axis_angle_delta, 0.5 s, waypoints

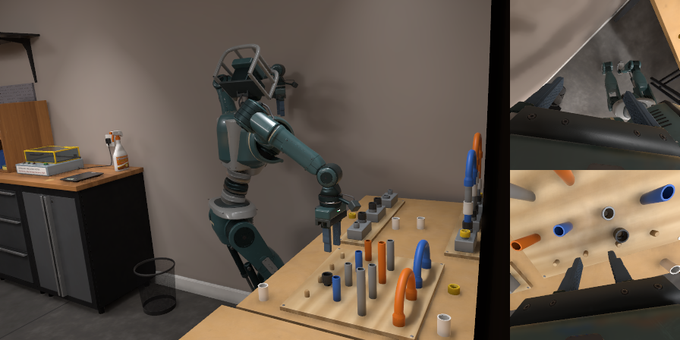R 43 -659 96, -1 -1 -100, -83 -55 1, 47. L 302 269 412, 0 -1 -100, -27 -96 1, 110. Base. Camera -539 -1703 585, 32 92 -21, 94 -34 -8

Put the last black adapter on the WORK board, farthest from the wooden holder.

right position: -4.7 -4.4 -2.0; rotation: 0.02 0.03 1.00 13.2
left position: 0.0 0.0 0.0
base: 0.0 0.0 0.0
